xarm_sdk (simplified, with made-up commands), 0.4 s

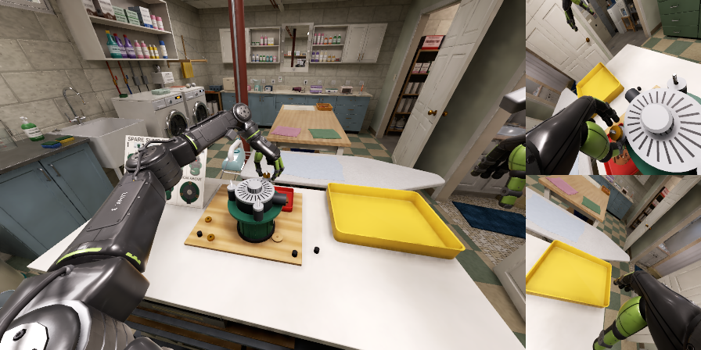R 578 -239 1209, -1 0 -100, 100 -4 -1, 96, tips 15 -12 123, 21 106 124, 4 106 125, -13 107 122, -28 104 102. L 580 275 1078, 0 1 -100, -17 99 1, 33, tips 15 -22 125, 24 -70 126, 6 -71 125, -10 -40 66, -21 -39 59. Base. Camera 103 42 1423, 74 39 -55, 47 -88 0
right.set_servo_cartesian([577.9, -239.0, 1208.8, -179.6, 0.1, 87.9])
right.set_gripper_position(850)
right.move_thumb(15.0, -12.0, 123.1)
right.move_index(21.1, 105.6, 124.2)
right.move_middle(4.0, 106.3, 125.3)
right.move_ring(-12.5, 106.7, 121.6)
right.move_little(-28.1, 104.4, 102.2)
left.set_servo_cartesian([580.2, 274.9, 1077.9, 179.3, 0.1, -170.3])
left.set_gripper_position(294)
left.move_thumb(14.6, -22.4, 124.7)
left.move_index(24.1, -70.3, 125.7)
left.move_middle(5.8, -70.8, 124.9)
left.move_ring(-9.6, -40.1, 66.2)
left.move_little(-21.2, -38.6, 59.2)
base.move(0.0, 0.0, 0.0)

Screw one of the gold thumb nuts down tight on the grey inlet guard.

right.set_servo_cartesian([577.7, -238.9, 1208.9, -179.6, 0.1, 87.9])
left.set_servo_cartesian([579.5, 275.5, 1076.4, 179.1, 0.3, -139.1])
left.set_gripper_position(298)
left.move_thumb(14.6, -22.2, 124.1)
left.move_index(24.1, -70.2, 125.7)
left.move_middle(5.7, -70.9, 124.8)
left.move_ring(-9.6, -40.1, 66.3)
left.move_little(-20.7, -38.9, 58.6)
base.move(0.1, 0.0, 0.0)
